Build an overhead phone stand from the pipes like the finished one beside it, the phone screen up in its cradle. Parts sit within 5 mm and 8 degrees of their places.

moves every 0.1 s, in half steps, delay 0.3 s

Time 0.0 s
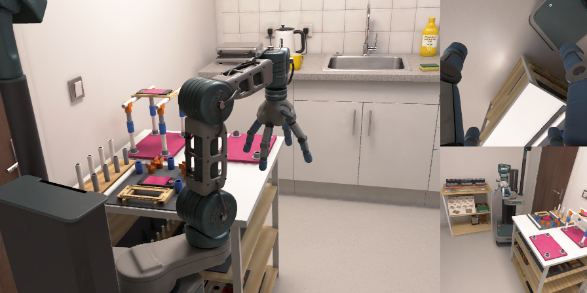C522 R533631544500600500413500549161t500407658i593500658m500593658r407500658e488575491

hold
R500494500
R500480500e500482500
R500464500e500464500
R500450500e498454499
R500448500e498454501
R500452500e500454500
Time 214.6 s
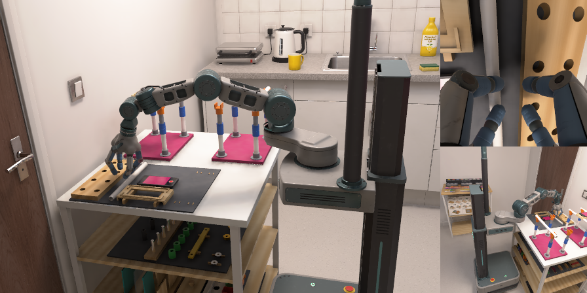C522 R398682642477597506453483586048t500466658i533500658m500533657r466500658e483603635

R516486486493500480500
R511490490495500486500
hold
R502498499
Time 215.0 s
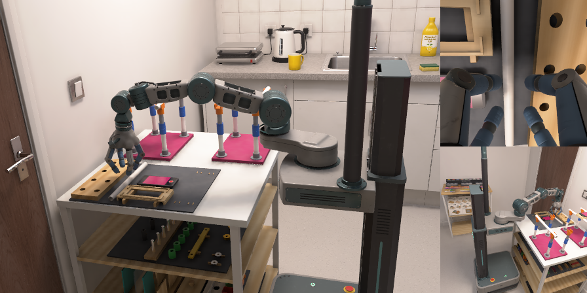C522 R401678638493600502451495587051t500465657i534500658m500535657r465500658e477606633

R501500498501500498500
R500500500
hold
R501502502
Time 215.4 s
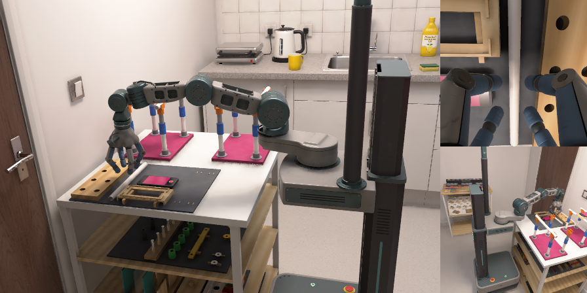C522 R402678637496600501451497587051t500465657i534500658m500535657r465500658e476606632

R500512508
R499526512
R500536515
R502540515
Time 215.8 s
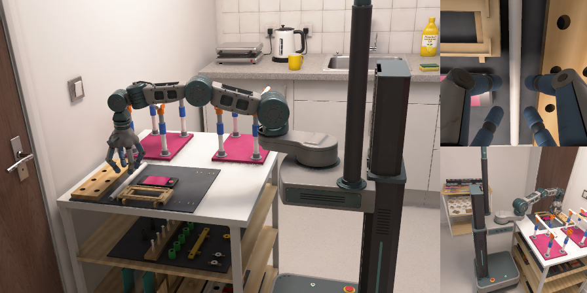C522 R402679637497600501451497587051t500465657i534500658m500535657r465500658e476607632

R501536511
R499534504
R500530500e499520504
R500524500
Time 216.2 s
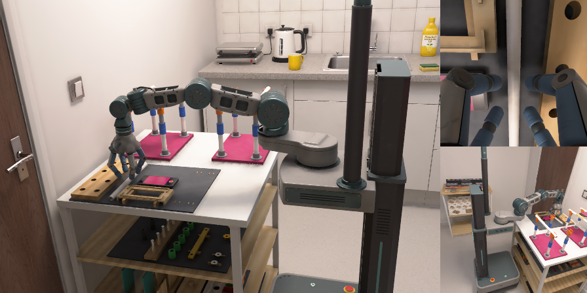C522 R402687640497600501451498587051t500465657i534500658m500535657r465500658e475610634

R499514502
hold
hold
Rt500506500i494500500m500494500r506500500
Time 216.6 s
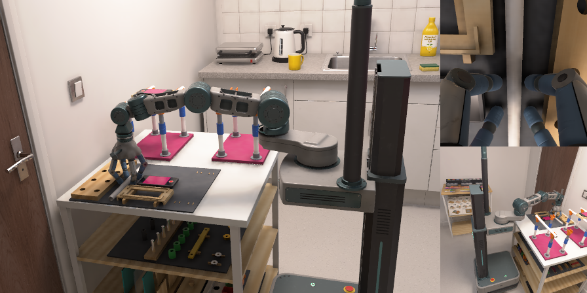C522 R402692641497600501451497587051t500465657i534500658m500535657r466500658e475613634

Rt500505499i494500498m500495498r506500498
Rt500512496i481500493m500481493r520500493
Rt500519491i470500485m500470485r531500485
R500500500t500519491i470500484m500470484r530500484
Ri476500487m500475487
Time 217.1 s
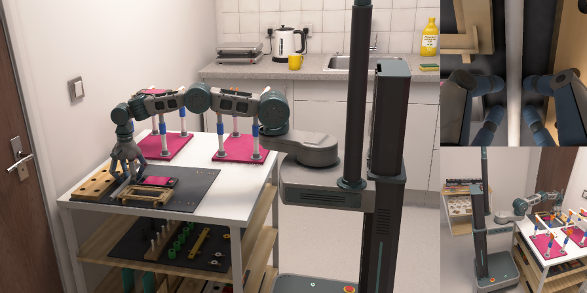C522 R402692640497600501451497587041t500470657i529500657m500530656r470500657e475614634

Rm500478488
hold
hold
hold
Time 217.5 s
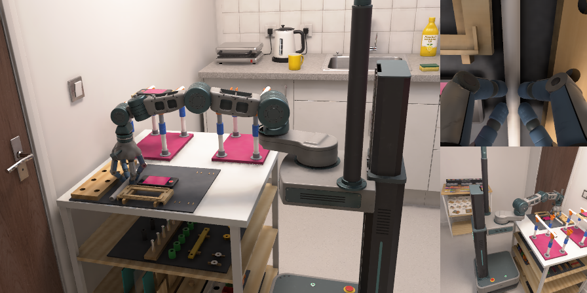C522 R402692640497600501451497587025t500476654i520500653m500521653r478500654e475613634

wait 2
R500484500
R502462501
R508438502
R517424506
R544426514
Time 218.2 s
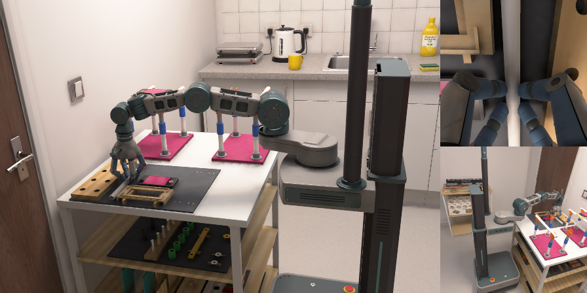C522 R402688640497600501451497587025t500476654i520500653m500521653r478500654e476611634

R573434523
R591440530499500498500
R595444531e585430537
R593448531e588438533
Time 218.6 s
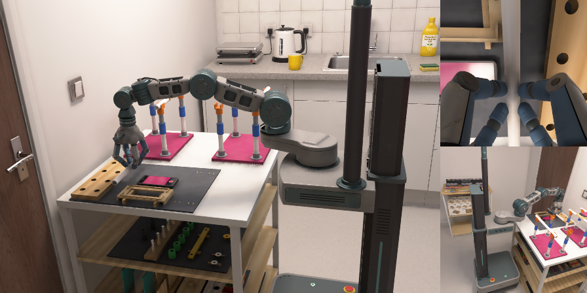C522 R411674643496600501451497587025t500476654i520500653m500521653r478500654e485597638

R594448535
R593448541i479499488m499479488r526499485
R588450544i479499488m499479488r526499485
R584450551499502498500i479499488m499479488r526499485
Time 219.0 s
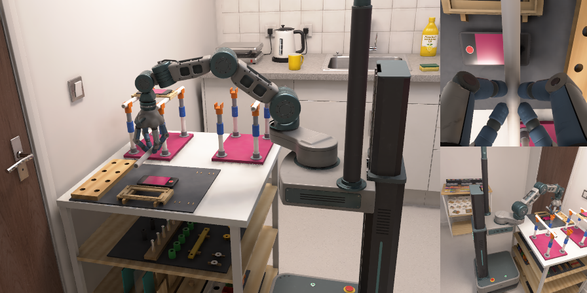C522 R431662651496600501451497587025t500476654i520500653m500521653r478500654e504583645

R582448557i479499488m498479488r526499485
R579448560499500496500i479499488m498479488r526499485
R575448563i479499488m498479488r526499485
R571448568i479499488m498479488r526499485
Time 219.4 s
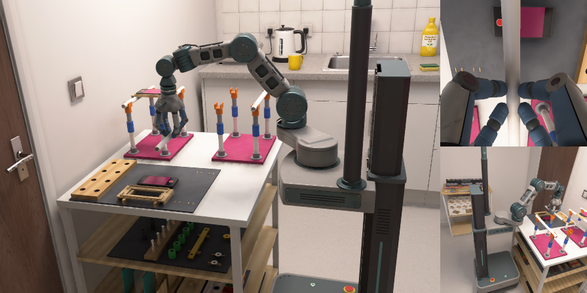C522 R449651661497600501452498587025t500477654i520500653m500521653r478500654e521573651

R568448572i479498488m498479488r526498485
R568450573i479498488m498479488r526498485
R566450573501502498500i479498488m498479488r526498485
R566450573i479498488m498479488r526498484e542496521
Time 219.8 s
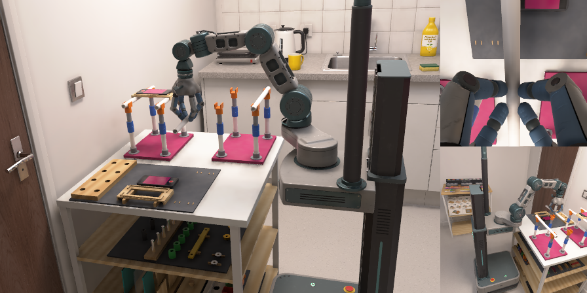C522 R464640676498600501451499587025t500477654i520500653m500521653r478500654e535568656

R568450573i479498488m498479488r526498484
R568450573501500498500i479498488m498479488r526498484
R564452571i479498488m498479488r526498484
R553464559i479498488m498479488r526498484
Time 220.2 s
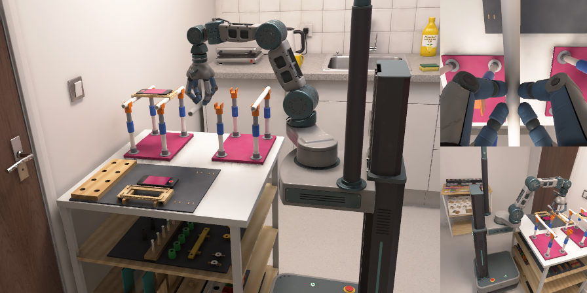C522 R479629691498600501452499588025t500477654i520500653m500521653r478500654e545566660

R542478546i479498488m498479488r526498484e499492498
R535486540i479498488m498479488r526498484e484486483
R532492535501500498500i479498488m497479488r526498484e479486478
R541514542i479498488m497479488r526498484e506494502
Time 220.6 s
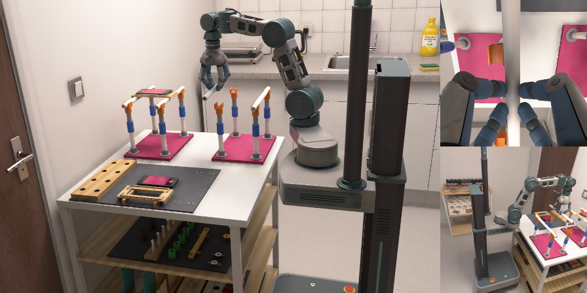C522 R490621705499600501452499588025t500477654i520500653m500521653r478500654e549565662

R546536545501502498500i479498488m497479488r526498484e527502522
R535546532i479498488m497479488r526498484
R510538511i479498488m497479488r526498484
R496522499i479498488m497479488r526498484
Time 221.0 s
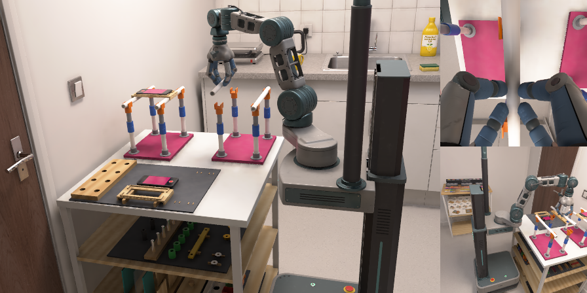C522 R499623714500600501452500588025t500477654i520500653m500521653r478500654e550564663

Ri479498488m497479488r526498484
R502500501i479498488m497479488r527498483
Ri479498488m497479488r527498483
Ri479498488m497479488r527498483
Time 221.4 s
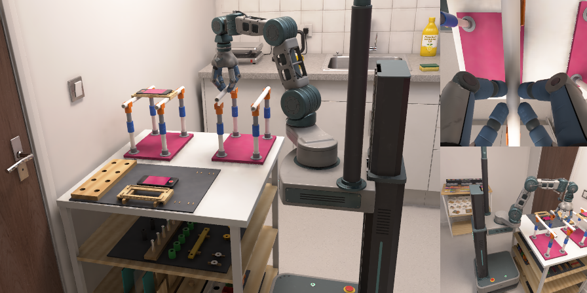C522 R500628716500600501453500588025t500477654i520500653m500521653r478500654e551564664

Ri479497488m497479488r527498483
R500506500i480497488m497479488r527498483
R501518498500502500500i480497488m497479488r527498483
R501524498i480497488m497479488r527497483
R501524498500502500500i480497488m497479488r527497483
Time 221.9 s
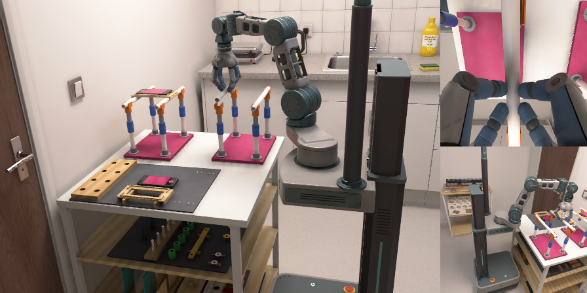C522 R500628715500600501453499588025t500477654i520500653m500521653r478500654e551564664

R500522500i480497488m497479488r527497483
R500520500i480497489m497479488r527497483
R500514500i480497489m497479488r527497483
Ri480497489m497479488r527497483
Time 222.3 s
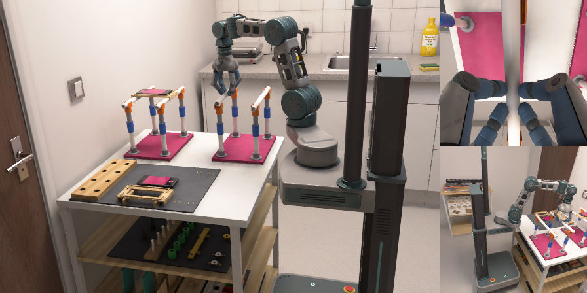C522 R500633715500600501454500589025t500477654i520500653m500521653r478500654e551564664

R500504500i480497489m497479488r527497483
Ri480497489m497479488r527497483
Ri480497489m497479489r527497484
Ri480497489m497479489r527497483
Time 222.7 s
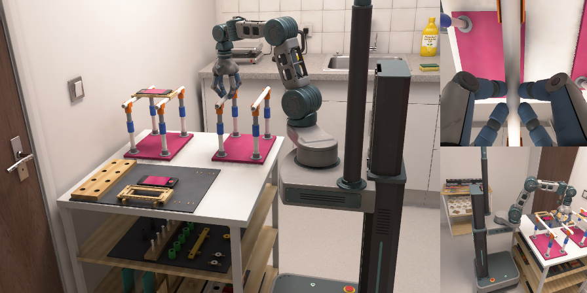C522 R500635715500600501454500589025t500477654i520500654m500521653r478500654e551564664

Ri480497489m497479488r527497483
Ri480497489m497479488r527497483
Ri480497489m497479488r527497483
Ri480497489m497479488r527497483
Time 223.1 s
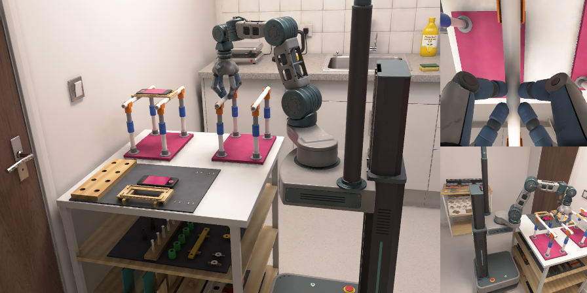C522 R500635715500600500454500589025t500477654i520500654m500521654r478500654e551565665

Ri480497489m497479488r527497483
Ri480497489m497479488r527497483
Ri480497489m497479488r527497483
Ri480497489m497479488r527497483
